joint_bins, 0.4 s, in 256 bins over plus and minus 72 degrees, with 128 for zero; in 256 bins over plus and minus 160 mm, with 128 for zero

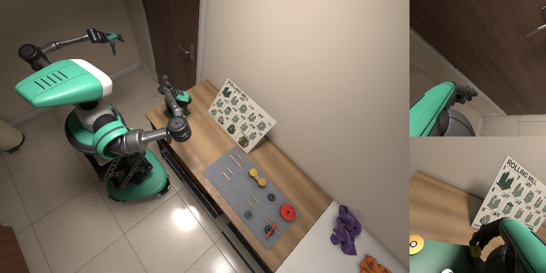R joints 111 35 -109 113 61 -85 107, 502 -95 152, 4 0 -100, 90 -43 3, 13, tips 8 42 121, 28 69 126, 9 70 128, -10 43 56, -22 42 51. L joints 77 116 -62 131 65 -63 55, 388 485 256, 17 11 -98, -85 -48 -21, 96, tips 15 12 123, 21 -106 124, 4 -106 125, -13 -107 122, -28 -104 102. Torso joints 307. Base. Camera 41 -734 1187, 35 31 -88, 76 -64 7

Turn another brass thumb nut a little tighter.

126 120 130 123 133 115 145 0 128 128 128 128 128 128 128 128 128 128 128 128 128 128 128 127 126 128 127 127 127 128 255 128 128 128 128 128 128 128 128 128 128 128 128 128 128 128 128 128 128 128
